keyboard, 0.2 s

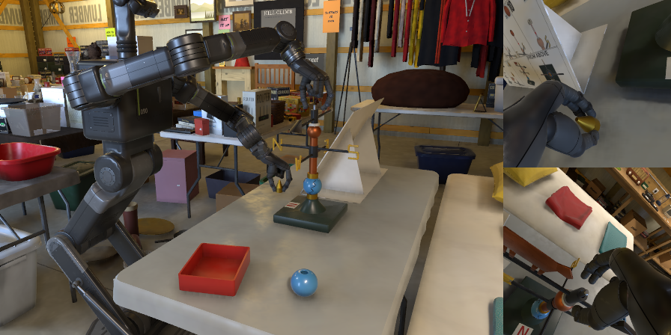R 187 152 1202, 0 100 0, 88 0 -48, 42, tips 15 18 124, 24 75 125, 6 75 125, -10 40 66, -21 40 60. L 94 474 1387, 0 100 0, -97 0 -23, 17, tips 15 -30 124, 24 -62 125, 6 -63 125, -10 -43 56, -22 -42 51. Base. Camera 510, 0 27 96, 100 1 0

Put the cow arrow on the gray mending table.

R> f14 w1 L> f12 w1 x15
